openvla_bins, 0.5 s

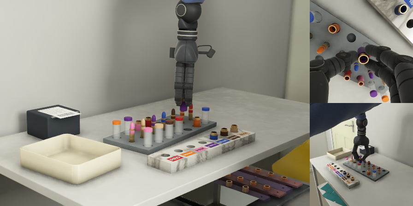R 89 -14 1564, -4 98 17, -12 17 -98, 11, tips 0 -17 176, 15 15 177, -15 17 177. Camera 472, 2 -97 -24

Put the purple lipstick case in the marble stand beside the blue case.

155 160 51 127 130 128 0 128 128 128 128 128 128 128 128 128
